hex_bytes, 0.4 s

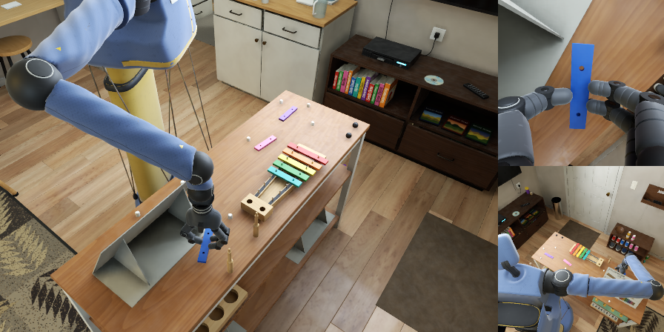R -134 1069 731, 0 100 -1, 99 0 -12, 20, tips 0 -24 159, 15 19 160, -15 19 161. Base. Camera 1131, 0 70 72, 100 -1 0

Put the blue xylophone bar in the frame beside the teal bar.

C469D67717FC8034F2F74800800800800800800800800800800800800
